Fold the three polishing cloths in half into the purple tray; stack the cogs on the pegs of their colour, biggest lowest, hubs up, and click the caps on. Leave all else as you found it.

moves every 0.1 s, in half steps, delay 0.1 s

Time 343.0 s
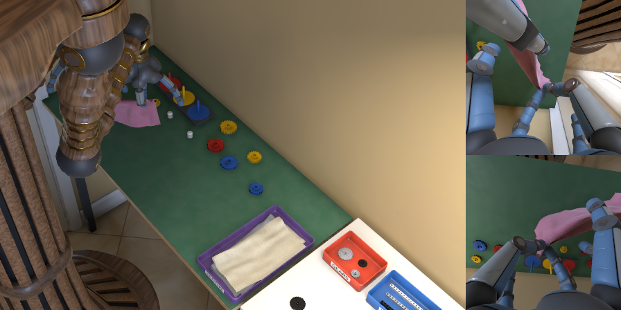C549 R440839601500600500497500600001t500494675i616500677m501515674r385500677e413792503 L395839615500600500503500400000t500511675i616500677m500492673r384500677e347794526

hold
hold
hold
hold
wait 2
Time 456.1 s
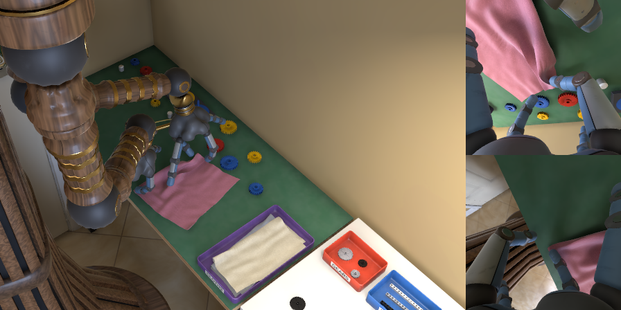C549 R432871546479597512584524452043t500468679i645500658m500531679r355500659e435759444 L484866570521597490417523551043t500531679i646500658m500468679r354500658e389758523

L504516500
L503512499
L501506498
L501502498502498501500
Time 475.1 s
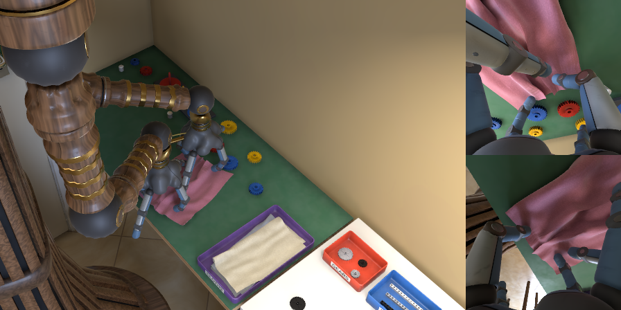C549 R458873531500600500590500457075t500453679i646500657m500548679r354500657e437759438 L487873569502600504408501540056t500538679i646500657m501462679r356500660e394759541

hold
R499504497
Rt500499501
hold
Rt500497501m501502501 Lt500503501m498498500
Lt500504501
Rt500496501m501503501 Lm498497500
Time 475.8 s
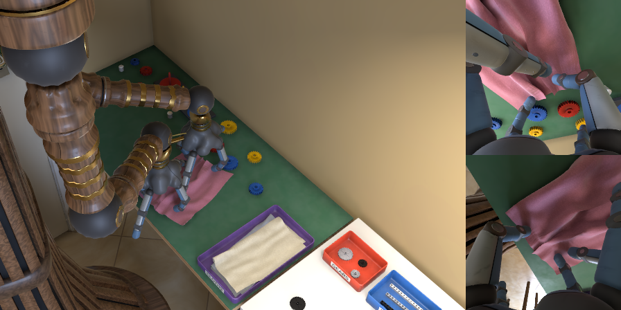C549 R458873531500600500590500457076t500452679i646500657m500548678r354500657e437759438 L487873569502600504408500540057t500538679i646500657m500461678r356500660e394759542

Rt500495501m501504501 Lt500508501m498494501
Rt500494501m501505501 Lt500508501m499494501
Lt500508501m499494501
R498504499t500494501m501506502 Lt500507501m500494501
Rt500492501m501508502 L498502499t500508501m500492501
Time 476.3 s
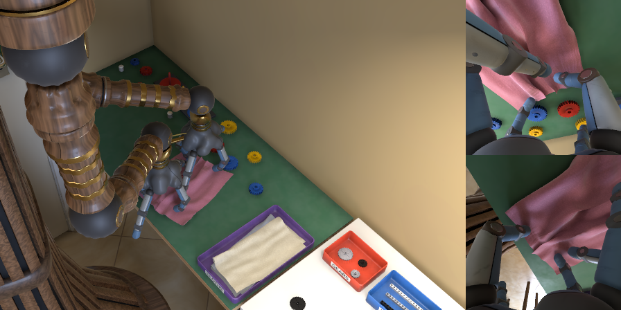C549 R458873531500600500590500457077t500451679i646500657m500548678r354500657e437759438 L487873569502600504408500540064t500542679i646500657m499459678r356500660e394759542

Rt500492501m501509502 Lt500507501m500492501
Rt500493501m501510502 Lm501492501
Rm501510502 Lt500508501m501491501
Rt500494500m501512501 Lm501492501
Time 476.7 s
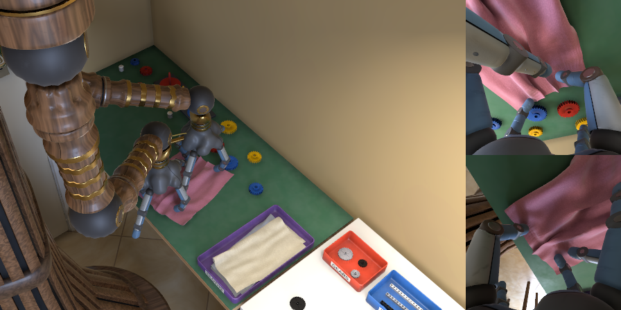C549 R458873531500600500590500457083t500447679i646500657m500549679r354500657e437759438 L487873569502600504408500540073t500547679i646500657m499454678r356500660e394759542

R499506497m501512501 Lt500509501m501491501
Rt500494500m501513501 Lm501491501
Rt500493501m501514501 Lt500508501m501490501
R500504496 Lt500507500m501490501
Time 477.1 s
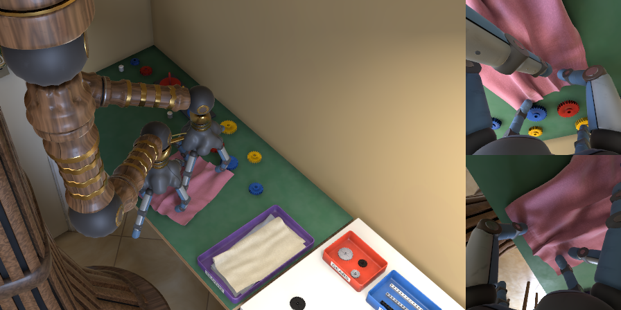C549 R458873531500600500590500457091t500443678i646500657m500554678r354500657e437759439 L487873569502600504408500540084t500553679i646500657m500449678r356500660e394759542

Rt500494501m501513501 Lt500509500m501489501
Rm500509501 L499500497
Rt500503500i498500502m500495500r500500501 L499500497t500506500m500493501r498500498
Rt500510498i494500505m499485498r503500503 L499502497t500494499i498500502m500507499r499500499
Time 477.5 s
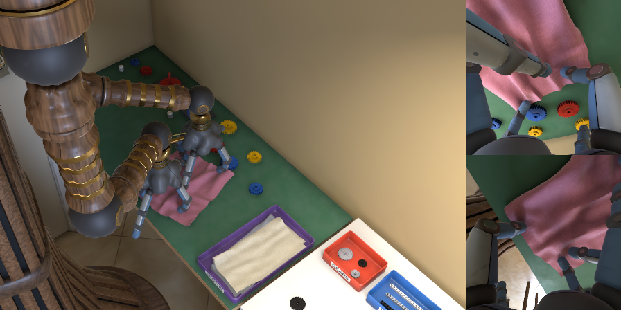C549 R458873531500600500590500457101t500441679i646500657m501561678r354500657e437759438 L487873569502600504408500540099t500561679i646500657m500442678r356500660e394759542

Rt500514497i492500506m499479496r507500506 Lt500487498i493500506m500516497r502500502
R499504497i492500506r507500506 Lt500483497i492500506m500521495r506500505
Rt500507499i492500506m500491499r508500506 Li492500506r508500506
R499502497t500494503i504500497m500510504r495500496 Lt500494499i492500506m500508499r509500507
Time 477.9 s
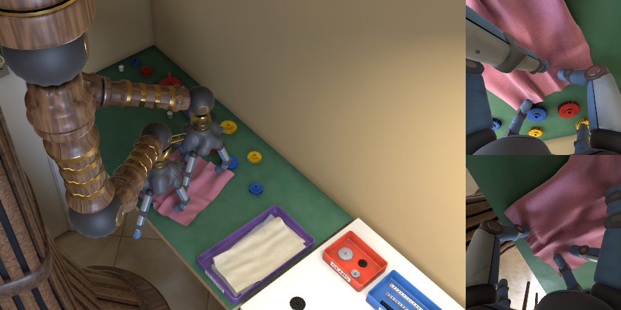C549 R458873531500600500590500457071t500452676i638500663m500543675r359500662e437759438 L487873569502600504408501540076t500550677i640500662m500454676r360500663e394759542

Rt500486503i508500494m500517504r493500494 L498500499t500498501i492500505m500500502r506500505
R499504497t500484504i509500493 Lt500500502i492500505m500497503
Rt500484503i506500496m500514502 L498500499t500501502i492500505r499500499
Rt500486502m500513502 L498502499i496500503m500497502
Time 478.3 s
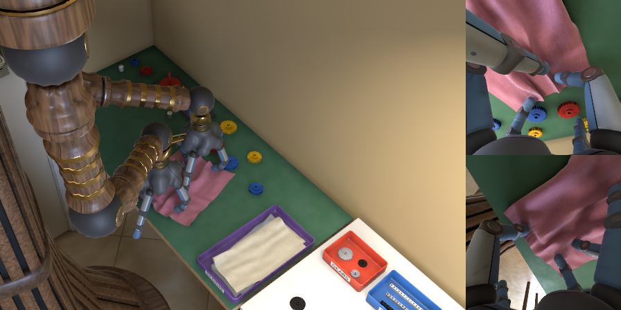C549 R458873531500600500590500457082t500448678i643500660m500550677r355500658e437759438 L487873569502600504408500540064t500544677i631500669m500460676r370500670e394759542

Rt500486502m500512502 Li500500501r498500498
R496504498t500488502 L498504499500500500500i505500497r497500498
Rt500488502m501513502 Li507500496r497500497
R499506497 L498502499t500504501i508500495m500495502r495500497
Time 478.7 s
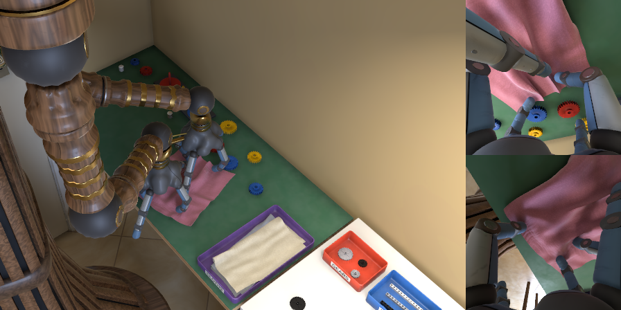C549 R458873531500600500590501457097t500440679i645500658m500557678r354500658e437759438 L487873569502600504408500540065t500544677i629500670m500460677r368500668e394759543

Rt500491501m500511502 Lt500509501i510500493m500488502r492500494
Rt500492501 Lt500513501i510500491m500483502r490500492
Rm500508501 Lt500512501i507500494m499482502r494500495
R499504497t500503499i500500499m500497500r501500501 Lt500510501i505500496m499483502r495500496
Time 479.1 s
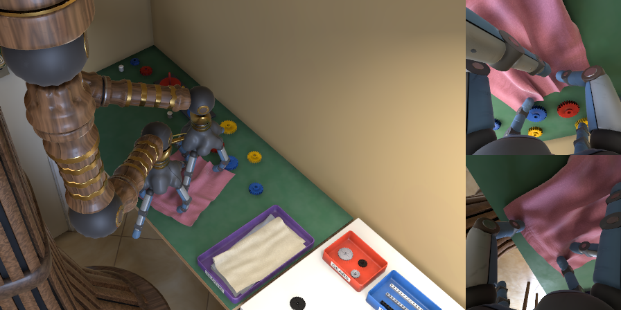C549 R458873531500600500590501457102t500437679i645500658m500558678r354500658e437759438 L487873569502600504408500540071t500548678i639500664m501457677r360500663e394759542

Rt500509498i497500503m500490498r506500505 Lt500508501m499484502r495500496
Rt500513498i493500506m500484497r508500506 Li504500496m499485502
Rt500511498i494500505r507500506 Lt500506501m500485502
R499504497t500505499i496500503m500495499r502500502 L499502497t500508501m500484502
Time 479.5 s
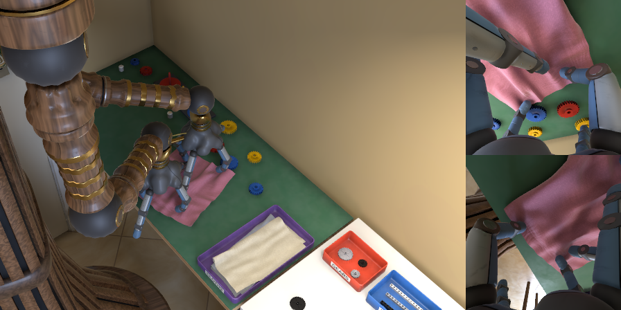C549 R458873531500600500590501457088t500442678i641500662m500550677r359500661e437759439 L487873569502600504408500540093t500558678i645500659m500445677r355500658e394759542

Rt500497501i503500498m500508502r496500497 Lm500485502
R500504496t500493502i508500493m500516503r493500494 Lt500505501m500487502
Rt500492502i510500491m500515503 Lt500499500m500498501r501500500
R499506497t500491502i508500493m500514502 Lt500493499i496500504m500509499r504500503
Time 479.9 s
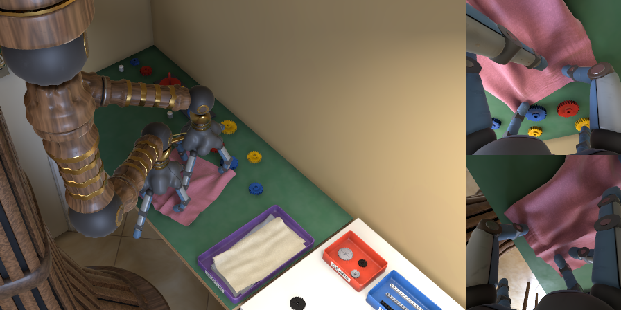C549 R458873531499600500590501457084t500446678i639500664m500549677r358500661e437759438 L487873569502600504408500540105t500564679i646500657m500439678r354500657e394759542

Rt500491502i505500496m500513502 Lt500487497i492500506m500516497r508500506
Rt500490502i505500496m501514502r499500499 Lt500487497m501518496r508500506
R499504497t500489502m501514502 Lt500492499i492500506m501513498r508500506
Rt500488501i501500499m501513502 Li492500506m500505501r508500506
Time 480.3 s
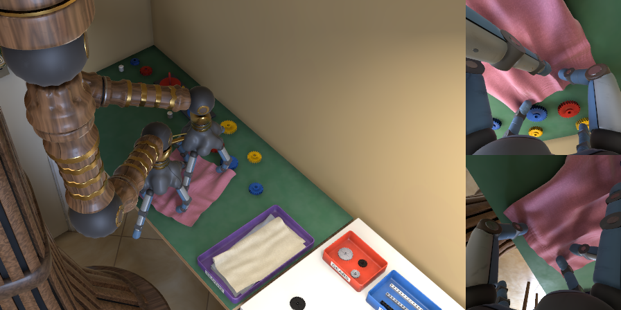C549 R458873531500600500590501457092t500444678i645500659m500556678r355500658e437759438 L487873569502600504408500540082t500552677i639500663m500451676r361500663e394759542

Rt500490501i501500499m500512502 Lt500499501i492500505m500499502r508500505
Rt500491501 Lt500499501i492500505m500498502r508500505
Rm500508502 Lt500500501i493500504
Rt500502500i500500499m500497500r502500502 Li499500501m500497501r500500501
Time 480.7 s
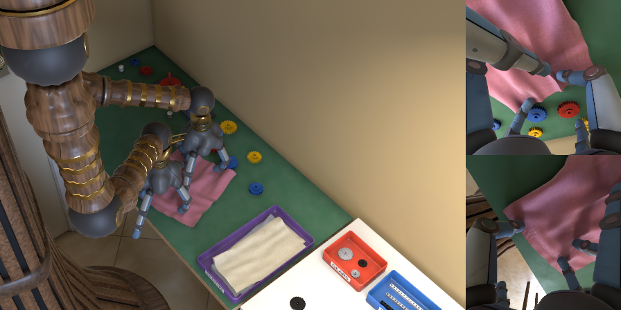C549 R458873531500600500590500457104t500437679i644500659m500561678r354500657e437759438 L487873569502600504408500540074t500549677i630500669m500455677r370500669e394759542

R499504497t500508499i497500502m500489499r506500505 Li504500498m500497501r496500498
Rt500511498i493500506m500485497r508500506 Lt500501501i508500495r493500496
R497506496i493500505m500487498r508500506 Li508500494m500497502r492500495
Rt500506499i494500504m500493499r508500506 Li508500495r493500495
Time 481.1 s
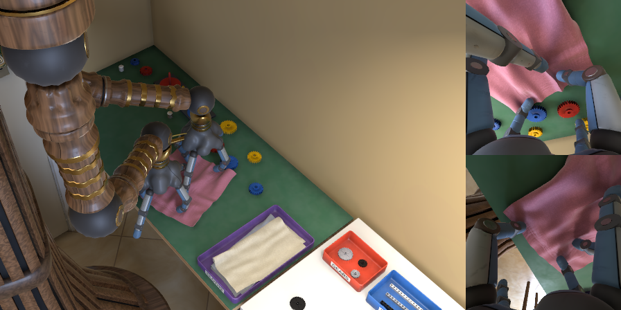C549 R458873531500600500590500457092t500443678i638500665m500554678r359500662e437759438 L487873569502600504408500540074t500549678i631500669m500455677r368500668e394759542

Rt500503501m500499501r508500505 Li506500495r494500496
Ri495500503m500501501r508500505 Li504500497r496500496
R501504498i497500502r506500504 Li503500497r496500497
Ri499500500m500501501r501500501 Li506500495
